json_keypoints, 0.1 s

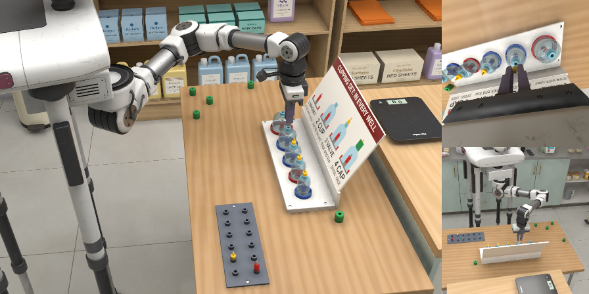R 730 -49 121, 0 0 -100, 22 98 0, 11. Base. Camera 163 -1193 991, 24 76 -61, 95 -31 -2
{"arm": {"points": [730.0, -48.9, 240.7, 726.5, -64.5, 120.8, 733.3, -34.3, 120.6]}, "base": [0.0, 0.0, 0.000]}

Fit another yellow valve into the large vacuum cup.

{"arm": {"points": [730.0, -49.1, 238.1, 727.6, -59.4, 118.1, 732.1, -39.8, 118.0]}}
